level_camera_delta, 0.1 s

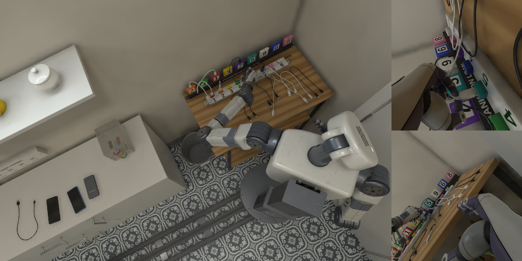R 482 1415 453, -92 -2 40, 40 -1 92, 96, tips 15 -12 123, 21 106 124, 4 106 125, -13 107 122, -28 104 102. L 127 1363 815, -40 45 80, -89 0 -45, 1, tips 17 -34 107, 18 -57 108, 6 -43 74, -10 -40 66, -22 -40 59. Base. Camera 2256, -13 94 32, 99 13 0

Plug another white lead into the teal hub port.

R500500500r500500500 L498505500500500500499t500496500i501505500m500500500l500500500
